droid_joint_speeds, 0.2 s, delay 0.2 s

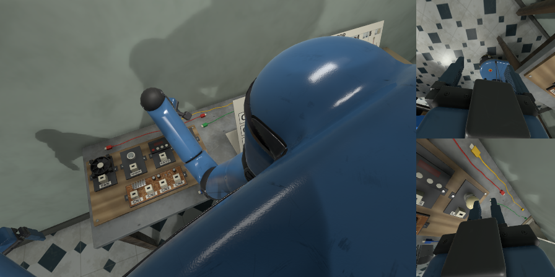R joints 7 13 108 -25 -109 -47, 514 -360 136, 12 -41 -90, 47 -78 42, 25. L joints 9 19 95 0 -114 -9, 530 287 91, 0 0 -100, 0 -100 0, 94. Torso joints 686. Base. Head -49 58. Camera 76 -52 798, 35 -40 -84, -75 -66 0

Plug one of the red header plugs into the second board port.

[0.04, 0.14, -0.38, -0.38, 0.12, -0.59, 0.73, 0.00, 0.00, 0.00, 0.00, 0.00, 0.00, 0.00, 0.000, 0.000, 0.000, 0.00, 0.00, 0.00]
